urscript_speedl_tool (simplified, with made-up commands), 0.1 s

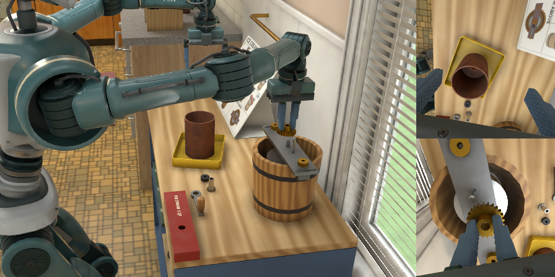R 209 527 1095, -1 100 0, -98 -1 -19, 20. L -5 496 1476, 0 100 0, 100 0 8, 110. Base. Camera 786, 0 46 89, 100 -1 0

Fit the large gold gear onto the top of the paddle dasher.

right: speedl(in_tool([-0.001, -0.019, 0.069, 0.00, 0.00, 0.00]), a=5)
right: rq_move(255)
left: speedl(in_tool([0.000, 0.000, 0.000, 0.00, 0.00, 0.00]), a=5)
left: rq_move(1)
set_base([0.000, 0.000, 0.00])
